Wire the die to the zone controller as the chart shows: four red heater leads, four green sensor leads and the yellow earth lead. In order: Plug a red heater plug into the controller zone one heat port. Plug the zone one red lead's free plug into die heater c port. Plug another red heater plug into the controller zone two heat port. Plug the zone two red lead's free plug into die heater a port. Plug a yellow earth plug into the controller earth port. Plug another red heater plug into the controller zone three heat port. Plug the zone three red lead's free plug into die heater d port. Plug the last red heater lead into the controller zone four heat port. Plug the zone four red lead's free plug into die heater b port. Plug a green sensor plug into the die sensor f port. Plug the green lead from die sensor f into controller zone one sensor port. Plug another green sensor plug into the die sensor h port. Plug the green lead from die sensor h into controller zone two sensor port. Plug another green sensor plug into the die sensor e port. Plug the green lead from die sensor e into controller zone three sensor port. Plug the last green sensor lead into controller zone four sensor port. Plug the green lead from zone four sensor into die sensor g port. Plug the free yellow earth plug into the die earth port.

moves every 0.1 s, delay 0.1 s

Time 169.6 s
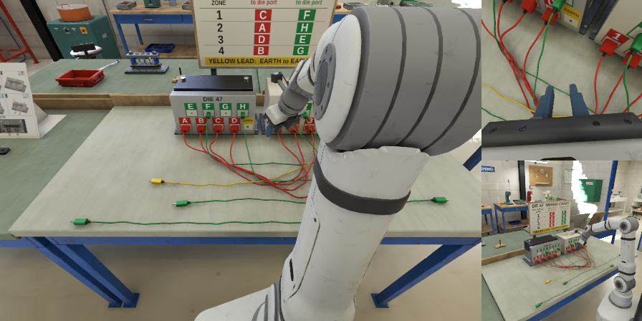C542 R524605397476590536582499557025e527518289

R458509471499480501500
R457509471499480501500
R458508470500480500500
R458508470500479500500
R458508470499479500500
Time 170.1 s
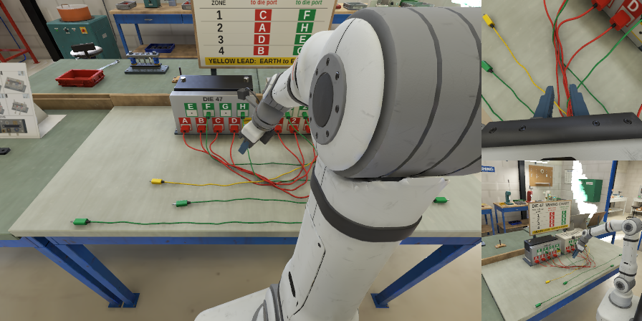C542 R503610382466590525558500581025e525517282

R458509471499480501500
R458509470500480501500
R458509470500480501503
R458509470499480500500
R459509470499480500500
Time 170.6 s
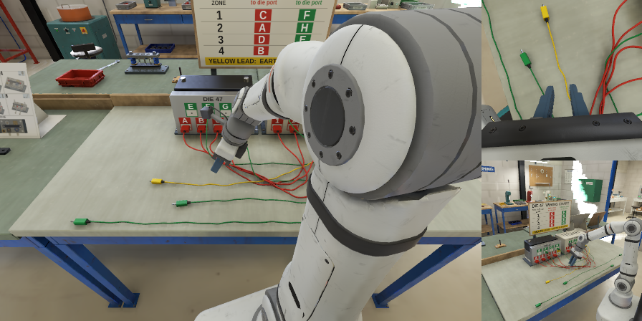C542 R479615365459591510522499598025e524517280

R461510471500481500500
R464512474500482501500
R472514480500486501500
R481516487499491500500
R491515493499496500500
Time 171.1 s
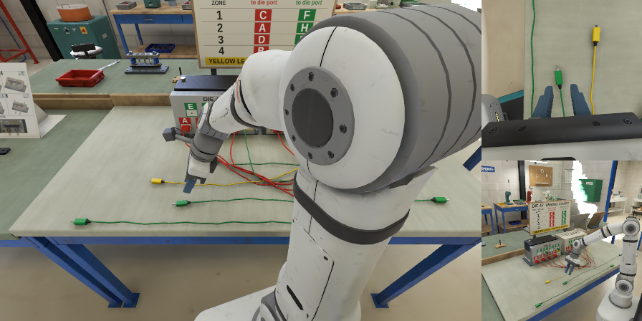C542 R461621351458591497491499600028e521517283

R497512498
R500506500
hold
hold
R500500500
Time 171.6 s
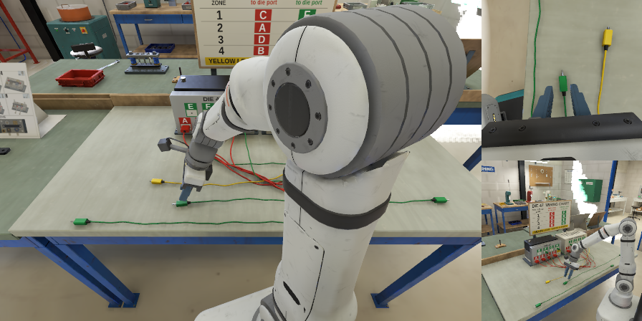C542 R458625349458591494487500599028e518518286

hold
R499502500
R499506500500499500500
R498512501
R496518501
R495520501
R496518500501500501500
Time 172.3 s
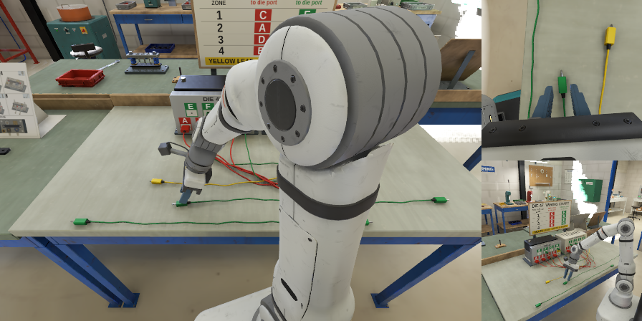C542 R458629350458591494486500599028e516518289

R498514500
R498510500
R498506500
hold
hold
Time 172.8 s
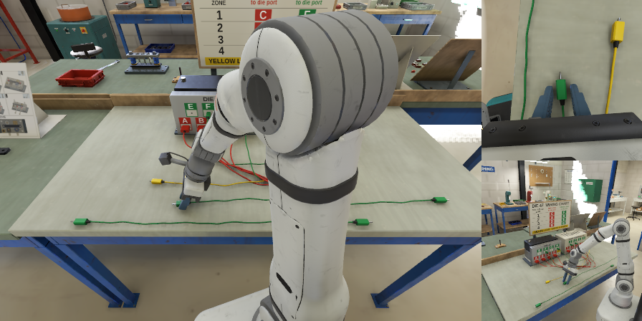C542 R456636350458590495486499599028e514520294

hold
R500499500500500500472
hold
hold
hold
hold
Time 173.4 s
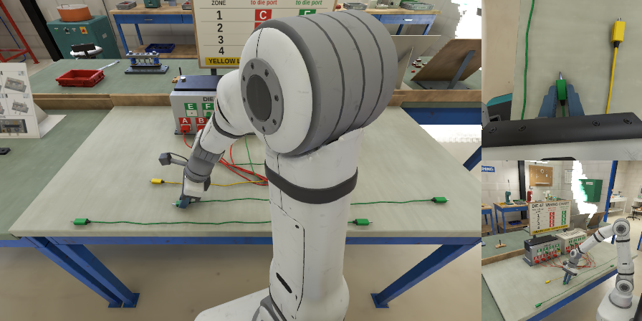C542 R456637350458590495486499599015e514520294

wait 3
R500495500
R501488500
R500478502500501500500
R500471505500503500500
R499471511500507500500
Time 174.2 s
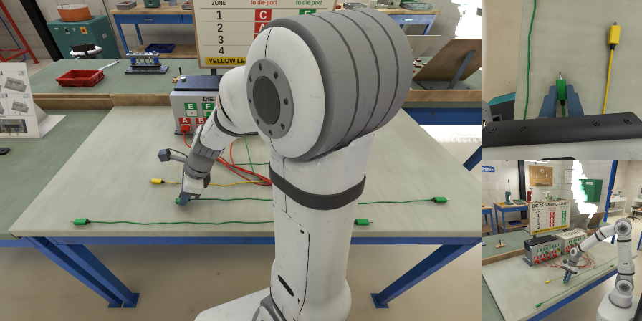C542 R456632350458590495487499599015e515519291

R498475517500512500500
R497482524499516500500
R497486528499519500500
R498489530500520500500
R498489530501520500500
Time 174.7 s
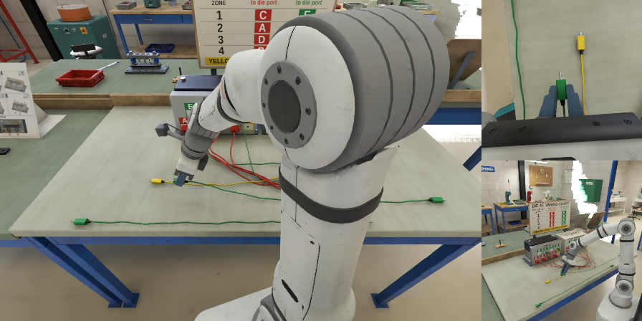C542 R455621359457590503508500600015e517518288

R498489530501520500500
R497489530500521500500
R497489530500521500500
R498489530500520500500
R499489530501520500500
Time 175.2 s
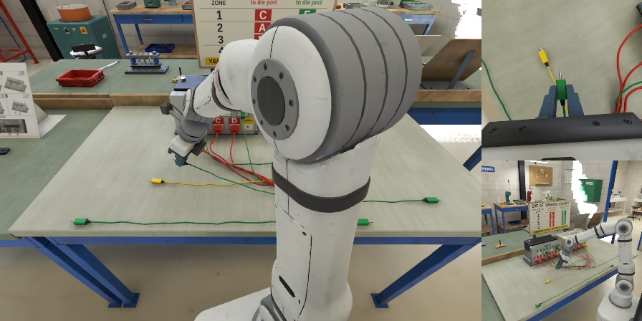C542 R454615375462590518543500590015e515519291

R499489530501521500500
R498489529500521500500
R499489530500521500500
R499490530501520500500
R499490529501520500500
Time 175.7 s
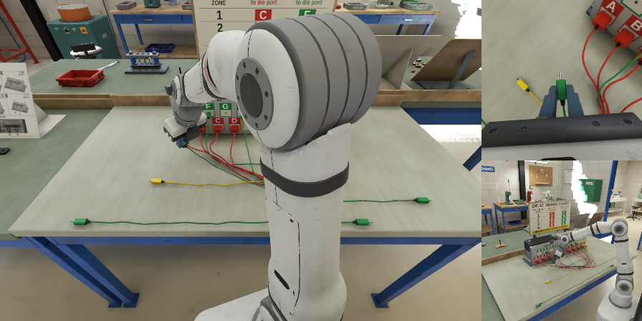C542 R453610390471590531572500569015e512520297

R499490529501521500500
R499490529500521501500
R499491529500521501500
R500492529501520500500
R500493529501520500500
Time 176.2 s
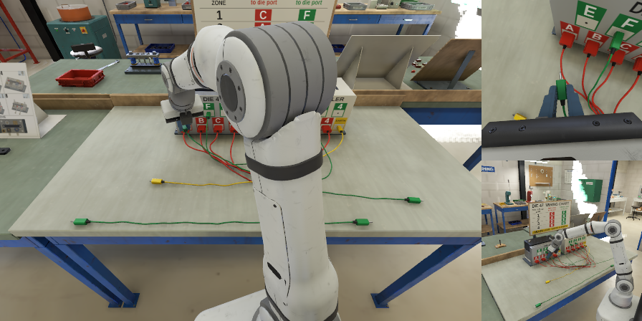C542 R452605403481590539590500543015e507524305

R499493528500520500500
R499495527500519500500
R499499525501517500500
R500506522501512500500
R500512520500507500500
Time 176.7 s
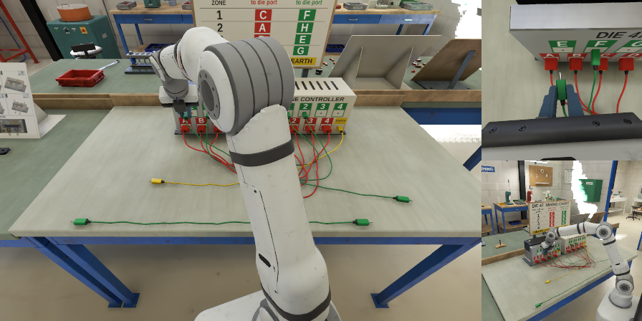C542 R452602417496590543600500510015e500529315

R501518517500503500500
R500518513
R500514509
R500509506
R500505503
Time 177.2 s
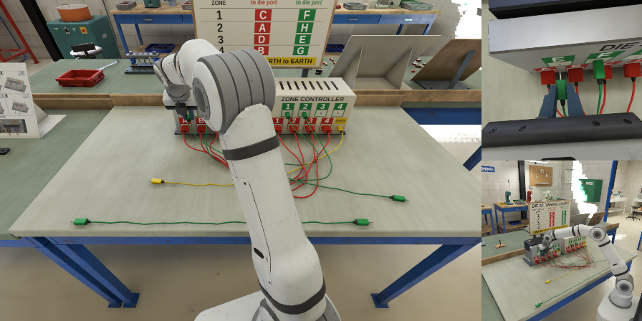C542 R452610427500590544600500500015e497535322

hold
hold
hold
R500499501
R500499503500501499500
R501500504
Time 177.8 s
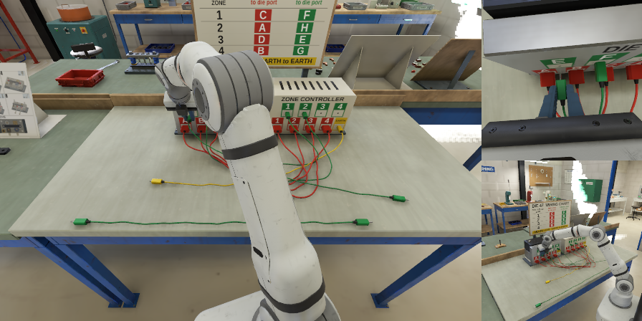C542 R452611428500590544600500500015e496535323

R500500505
R500499506
R500499507
R501500507
R501500508
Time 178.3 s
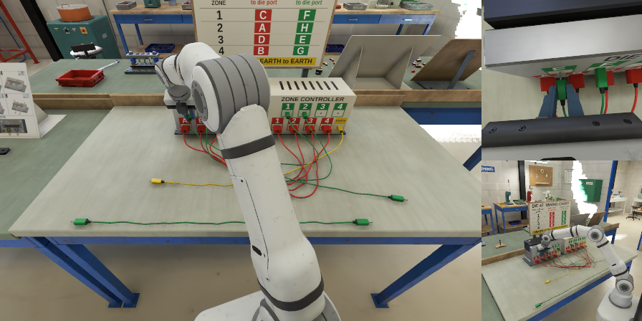C542 R452611430501590544600499500015e496537326

R500499509
R500499511
R500499510
R500499511
hold
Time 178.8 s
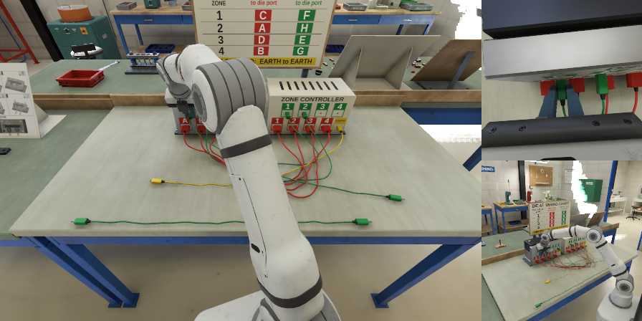C542 R452611433501591542600499499015e495539329

hold
R500499504
R500499501
R500499499
R500499498
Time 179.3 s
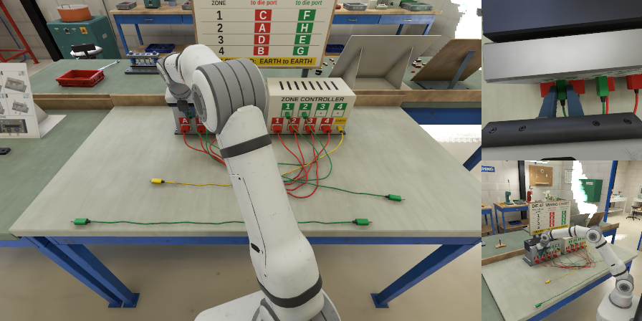C542 R452611434501590543600499500015e495539328

hold
hold
R500499498500500500510
hold
hold
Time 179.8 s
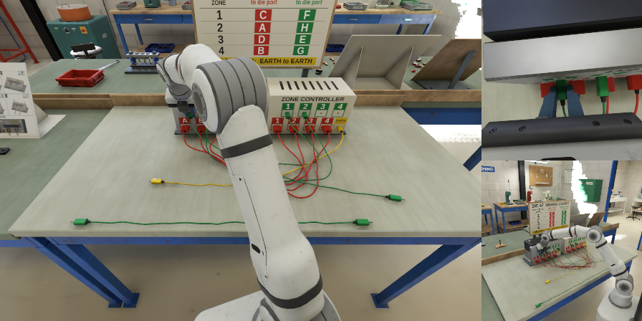C542 R452611433501590544600499500016e495538327

hold
hold
R501497498
R501493496
R500486492
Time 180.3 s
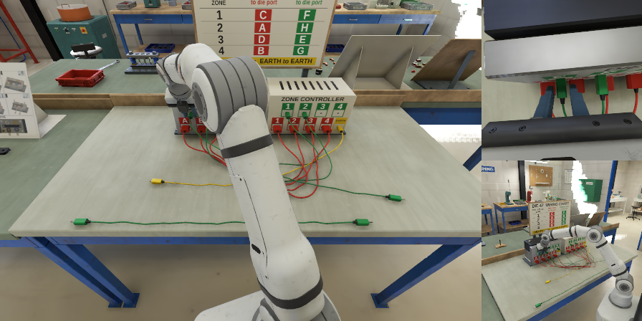C542 R452611433501590544600499500025e495538327

R500480487
R502477481500501500500
R507477476500502500500
R517482473500505500500
R529488473499509500500
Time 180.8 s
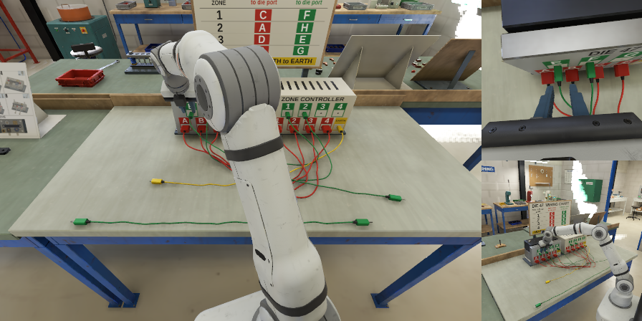C542 R454601424502590544600499498025e498533320

R541497475499513500500
R549503478500515500500
R554507479500517500500
R555507479499517500500
R555507479499517500500
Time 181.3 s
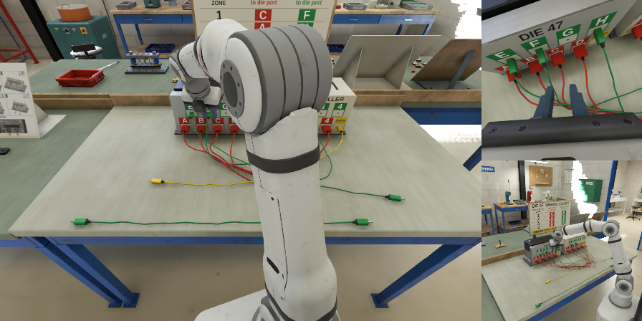C542 R477601412512590542596500473025e508524307

R555506479500517500500
R555506478500517500500
R554507478499517499500
R554507479499517499500
R554507479499517500500
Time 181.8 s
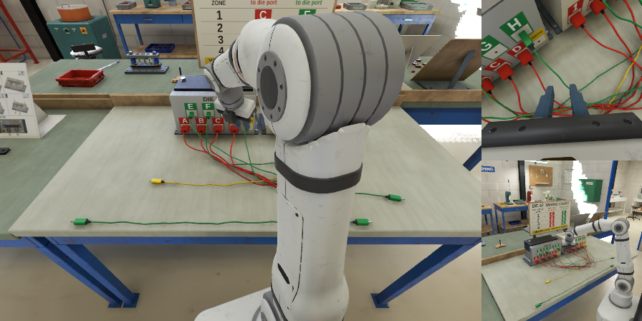C542 R504604401523590537585500447025e517520297

R555507478500517500500
R555507478500517499500
R554507478500517499500
R554506478499517500500
R554507478499517500500
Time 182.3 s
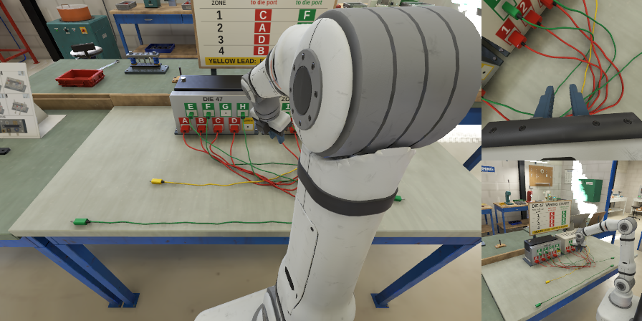C542 R532608390533590528565500424025e523518289

R554507478500517500500
R554507479500517499500
R554506478500517499500
R554506479500517500500
R554507478500517500500
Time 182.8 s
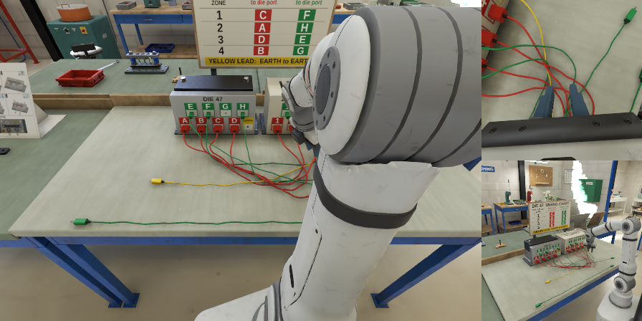C542 R557611380539590519543500410025e526518286

R554507478499517500500
R553507478499517499503
R553506478500517499500
R553506478500517499500
R554506479500517500500
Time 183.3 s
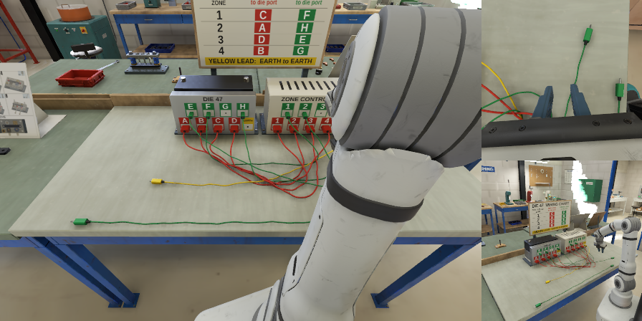C542 R584615369542591506514500401028e531518288

R553507479500517500500
R551509480500516500500
R546511481499514499500
R536514486499511499500
R525515491500508499500
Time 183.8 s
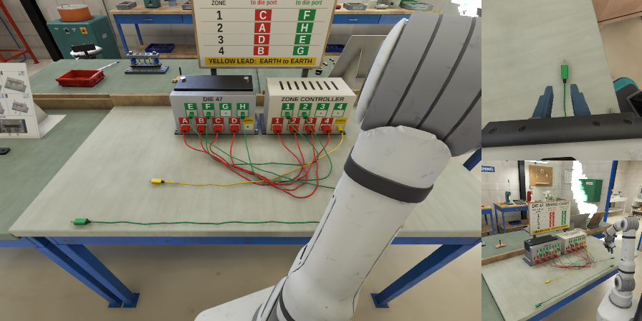C542 R611620357541591493484500401028e539520294

R513514496
R505511499
R501506500
R500502500500500500500
hold
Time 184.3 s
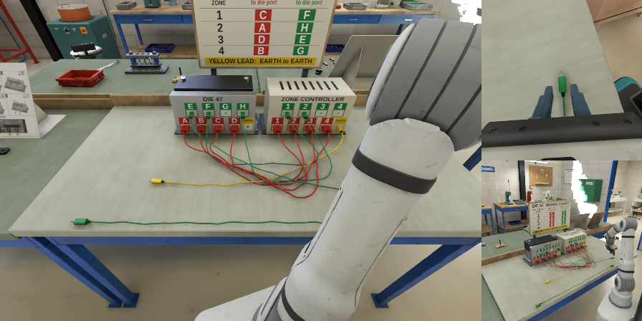C542 R616625355541591491479500402028e544522298

hold
R500505500
R501510500
R502516500
R503519499499501500500
R503519499
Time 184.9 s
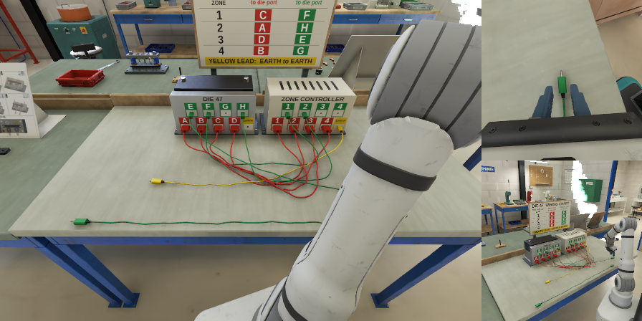C542 R616628355541591491479500402028e546522300

R503517499
R503512499
R502508499
R501504500
hold
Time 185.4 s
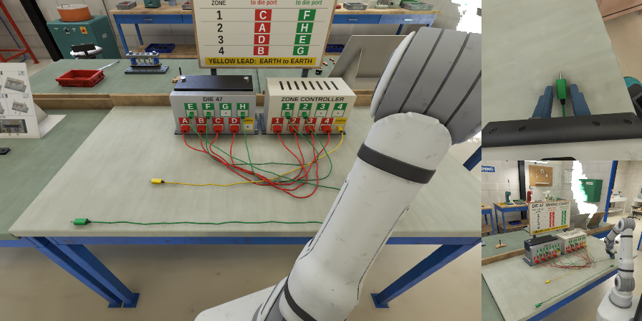C542 R618636355541591490478500402028e549524304

hold
R500499500500500500472
hold
hold
hold
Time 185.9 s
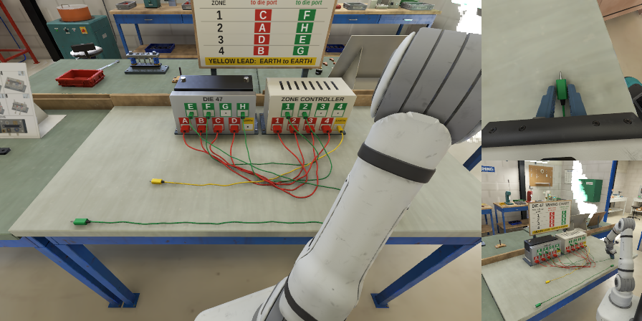C542 R618637355541591490478499402016e549525304

hold
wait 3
R500495500
R500488500
R499478501500499500500
R498472503500497500500
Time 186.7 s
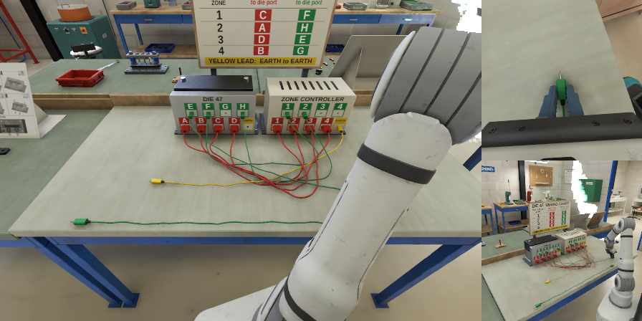C542 R618635355541591490478499402015e548524303

R495471509500493500500
R492475514500489500500
R489481520500485500500
R487486524500482500500
R486489526500480500500
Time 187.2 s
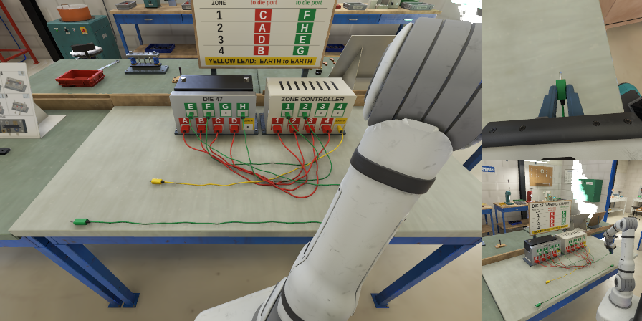C542 R616623359542591495490499401015e543521298

R486490527500480500500
R486489526501480500500
R485489526501480501500
R485489526500480500500
R485489526500480500500
